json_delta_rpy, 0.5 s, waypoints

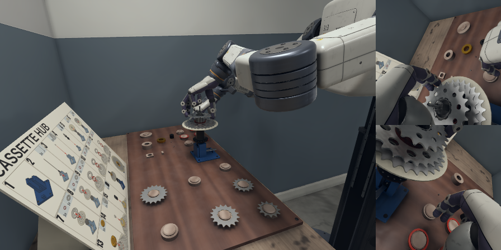R 535 -116 904, 1 1 -100, 90 43 2, 54, tips 15 12 125, 24 82 126, 7 82 126, -10 41 66, -21 39 60. L 539 14 1004, 3 10 -99, -98 21 -1, 82, tips 15 2 125, 24 -95 126, 7 -95 126, -10 -43 56, -22 -41 51. Base. Camera 488 693 1210, 13 -93 -34, -99 -13 -5

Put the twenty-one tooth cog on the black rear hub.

{"right": {"position": {"x": -0.1, "y": 0.1, "z": 0.1}, "thumb": {"thumb_x": 0.0, "thumb_y": 0.1, "thumb_z": 0.0}, "index": {"index_x": 0.0, "index_y": 0.2, "index_z": 0.0}, "middle": {"middle_x": -0.1, "middle_y": 0.2, "middle_z": -0.1}, "ring": {"ring_x": -0.1, "ring_y": 0.1, "ring_z": 0.2}, "little": {"little_x": -0.1, "little_y": 0.5, "little_z": -0.6}}, "left": {"position": {"x": 0.0, "y": 1.3, "z": -1.6}, "rotation": {"roll": -1.3, "pitch": 0.2, "yaw": 0.1}, "grip": 0.70, "thumb": {"thumb_x": -0.1, "thumb_y": -15.9, "thumb_z": 1.2}, "index": {"index_x": -0.8, "index_y": 7.5, "index_z": 0.9}, "middle": {"middle_x": 0.1, "middle_y": 8.6, "middle_z": -0.1}, "ring": {"ring_x": -0.1, "ring_y": -0.3, "ring_z": -0.2}, "little": {"little_x": 0.4, "little_y": 0.0, "little_z": 0.0}}, "base": {"forward": 0.0, "left": -0.1, "turn_left": 0.0}}
